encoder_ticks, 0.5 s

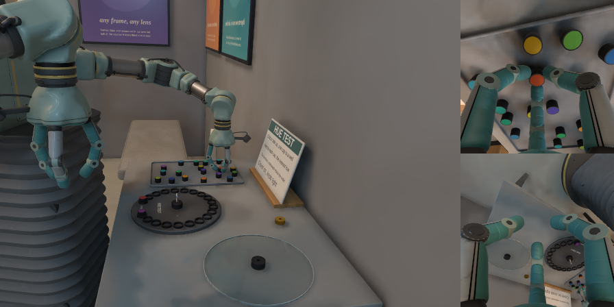R joints 96 67 -73 127 -125 135 85, 361 -321 254, 0 0 -100, -30 95 0, 39, tips 0 -28 147, 24 14 147, -24 14 147. L joints 82 47 -100 78 -117 87 -47, 553 345 21, 0 -1 -100, 58 -81 0, 19, tips 0 17 147, 15 -9 146, -15 -9 146. Torso joints 256. Base. Camera 676 -838 491, -7 94 -33, 99 9 5
3140,2810,1213,3488,631,3580,3012,39,0,-28,147,24,14,147,-24,14,147,2986,2582,905,2940,715,3035,1508,19,0,17,147,15,-9,146,-15,-9,146,256,0,0,2048

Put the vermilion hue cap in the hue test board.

3140,2810,1213,3488,631,3580,3012,40,0,-28,147,24,14,147,-24,14,147,3036,2600,908,3091,684,3095,1638,1,0,8,142,3,-1,140,-2,-1,140,256,0,0,2048
